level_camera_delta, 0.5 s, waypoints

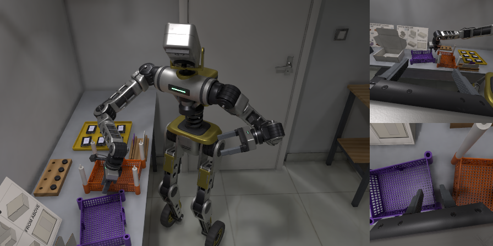R -357 960 924, -40 91 -11, -27 0 96, 42. L 141 726 919, -96 27 -4, 0 14 99, 110. Base. Camera 1070, 0 56 83, 100 1 0

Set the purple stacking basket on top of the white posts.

R499506498499501500500 L500500500 B500500500
